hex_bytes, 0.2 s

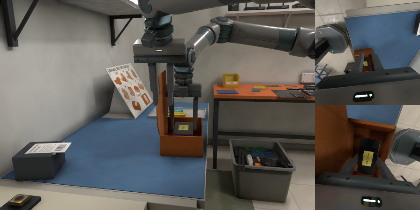R 94 300 916, 0 100 0, 99 0 -15, 72. L 13 146 687, 5 95 31, -99 0 15, 29. Base. Camera 374, 0 23 97, 100 2 0

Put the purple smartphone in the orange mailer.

7FE7FC93F8008008007CF800800800800800800C51800800800
